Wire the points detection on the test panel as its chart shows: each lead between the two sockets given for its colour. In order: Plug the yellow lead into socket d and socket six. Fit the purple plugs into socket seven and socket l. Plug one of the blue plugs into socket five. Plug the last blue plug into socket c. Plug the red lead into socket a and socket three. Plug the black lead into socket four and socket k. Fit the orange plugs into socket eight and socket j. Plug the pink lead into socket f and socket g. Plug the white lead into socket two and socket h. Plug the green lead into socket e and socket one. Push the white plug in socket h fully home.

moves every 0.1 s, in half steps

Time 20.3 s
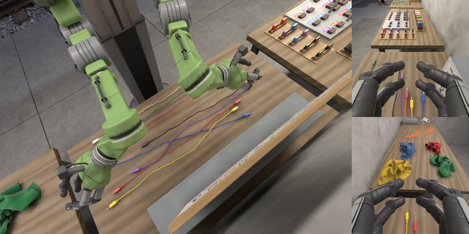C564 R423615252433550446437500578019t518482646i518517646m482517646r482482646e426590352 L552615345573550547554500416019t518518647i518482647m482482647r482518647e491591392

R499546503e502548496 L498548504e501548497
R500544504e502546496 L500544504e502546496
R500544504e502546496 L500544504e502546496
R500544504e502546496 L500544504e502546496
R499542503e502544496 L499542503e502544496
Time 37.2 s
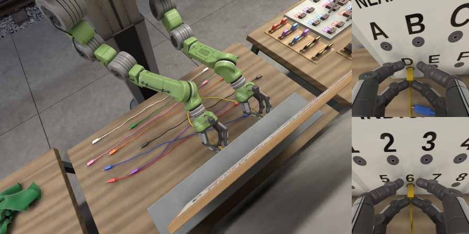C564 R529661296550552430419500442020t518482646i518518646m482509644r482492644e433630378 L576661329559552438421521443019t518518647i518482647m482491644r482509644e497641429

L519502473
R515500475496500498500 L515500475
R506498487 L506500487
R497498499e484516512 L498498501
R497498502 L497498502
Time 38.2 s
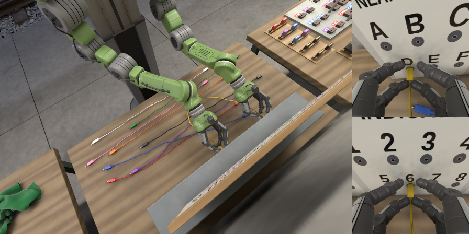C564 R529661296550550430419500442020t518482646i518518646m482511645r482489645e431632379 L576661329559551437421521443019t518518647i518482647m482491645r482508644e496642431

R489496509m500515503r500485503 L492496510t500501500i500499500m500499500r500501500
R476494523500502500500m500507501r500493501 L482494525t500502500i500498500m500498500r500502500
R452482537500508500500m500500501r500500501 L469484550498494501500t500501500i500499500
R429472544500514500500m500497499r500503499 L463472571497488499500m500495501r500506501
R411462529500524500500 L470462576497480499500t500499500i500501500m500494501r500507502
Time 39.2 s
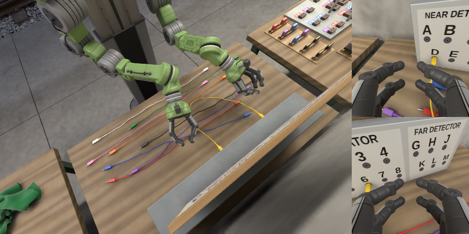C564 R495648298520550416403500477020t518482646i518518646m482518646r482482646e417633388 L572648353576548456443517420020t518518647i518482647m482483646r482518647e486643443

R419478464500540500500 L513478534496466500500
R421482465500540500500 L512482532496466500500
R426488465501542502500 L510486529496468500500
R430490464501542502500 L512490528496468500500
R433492465498542501500 L511492526496466500500
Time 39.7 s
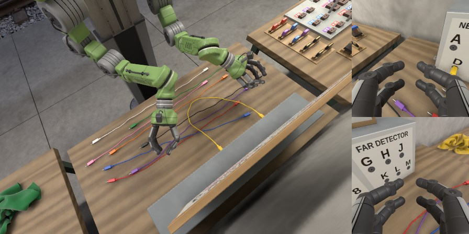C564 R475644288490551414401500512020t518482646i518518646m482518646r482482646e419630384 L576644362585547478468513406020t518518647i518482647m482482647r482518647e487642439

R435494469498540501500 L509494523496466500500
R439496471500540500500 L508494521496468500500
R443496473500540500500 L506496522496468500500
R446496476500540500500 L502498520496468500500
R450498478500540500500 L501500518497468499500
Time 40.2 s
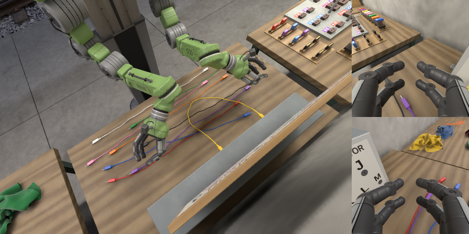C564 R460643281461550423411500545020t518482646i518518646m482518646r482482646e424627378 L578644367588547501496508400020t518518647i518482647m482482647r482518647e490640433

R455500478500540500500 L500500516497468499500
R459504482501538502500 L499502514496468500500
R463506485501538502500 L497506511494468501500
R467508487500538500500 L493508509496466500500
R471512489500538500500 L491512508496466500500
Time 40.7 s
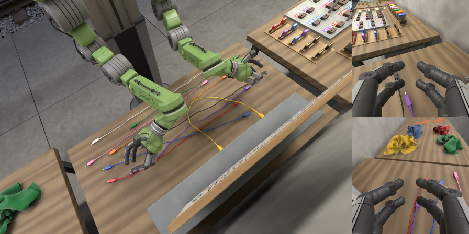C564 R450645277437550441431500573020t518482646i518518646m482518646r482482646e432622368 L577645371585547524525505403020t518518647i518482647m482482647r482518647e493637424

R475518494500538500500 L490518506496468500500
R479524496500540500500 L489524504496468500500
R485530497500538500500 L485530502496468500500
R488542500500536500500 L483540498496470500500
R492548502500534500500 L484548496497472502500
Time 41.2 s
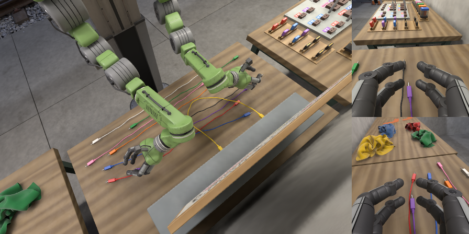C564 R445654276421550465459500591020t518482646i518518646m482518646r482482646e440616355 L574654372575549545551501414020t518518647i518482647m482482647r482518647e496633415

R497542502499526498500 L486542496497478502500
R499530503499516498500 L490532499497486502500
R498518504499508498500 L494518501498494501500
hold
hold
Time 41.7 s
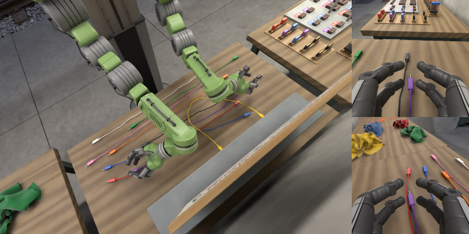C564 R445660277417550474470500595020t518482646i518518646m482518646r482482646e444614349 L572659371570550550558500419020t518518647i518482647m482482647r482518647e497632411

hold
hold
hold
R499498503
R500498504 L499500503
hold
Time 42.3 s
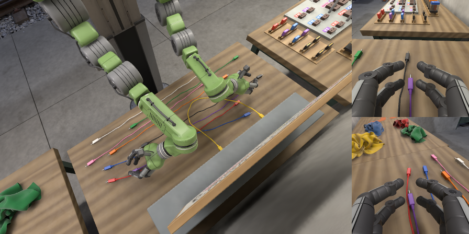C564 R445660277418550474470500595020t518482646i518518646m482518646r482482646e444614349 L572660371570550550558500419020t518518647i518482647m482482647r482518647e497632411

hold
hold
R497502502500496500500 L500502500
R495510503500492500500 L500508500499498498500
R493522504500484500500 L498520501
R491530505500478500500 L498532501
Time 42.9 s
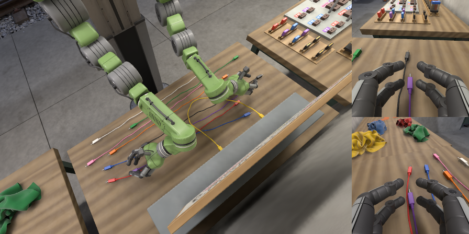C564 R445662277419550469464500593020t518482646i518518646m482518646r482482646e442617352 L572662371570550551559500419020t518518647i518482647m482482647r482518647e498632410

R491538505500478500500 L498538501
R493538504500482500500 L498538501
R496530505 L498530501
R498520504 L500520500498500501500
hold
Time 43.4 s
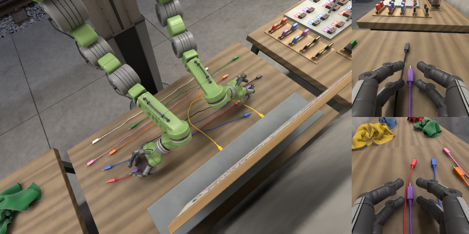C564 R443671277424550459453500588020t518482646i518518646m482518646r482482646e438626357 L572670370570550551559500419020t518518647i518482647m482482647r482518647e498635410

L499502503
hold
hold
hold
hold
Lm500505500r500495500
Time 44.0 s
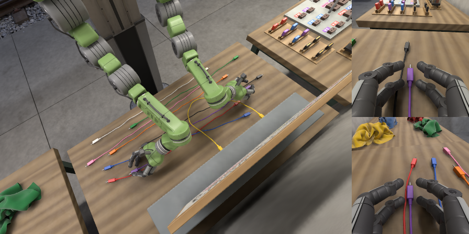C564 R444671277424550459453500588020t518482646i518518646m482518646r482482646e438626357 L572671371570550551559500419020t518518647i518482647m482482647r482518647e498635410

hold
hold
hold
hold
hold
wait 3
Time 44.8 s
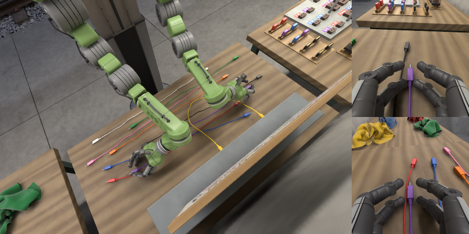C564 R444671277424550459453500588020t518482646i518518646m482518646r482482646e438626357 L572671371570550551559500419020t518518647i518482647m482487647r482513647e498635410

Lm500517492r500484492
Lm500518492r500482492
Lm500518491r500482491
Lm500517491r500483491
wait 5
Rm500495500r500505500
hold
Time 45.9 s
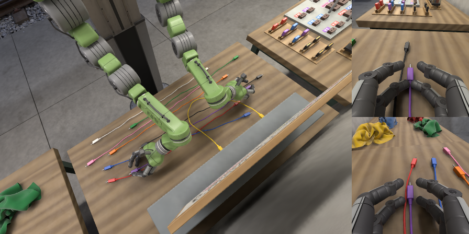C564 R444671277424550459453500588020t518482646i518518646m482516646r482484646e438626357 L572671371570550551559500419020t518518647i518482647m482492645r482509645e498635410

hold
hold
hold
hold
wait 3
Rm500483492r500517492
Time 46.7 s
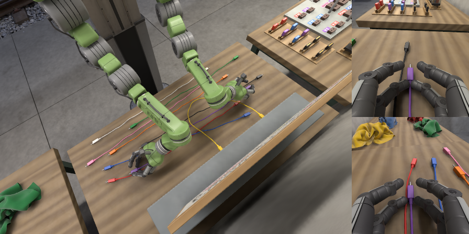C564 R444671277424550459453500588020t518482646i518518646m482513646r482487646e438626357 L572671371570550551559500419020t518518647i518482647m482492645r482509645e498635410

Rm500482492r500518492
Rm500482491r500518491
Rm500483491r500517491
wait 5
R499484503 L498484504
R496468505e496498505 L494466506
R485440518500498500500e483500519 L487440517e492496514
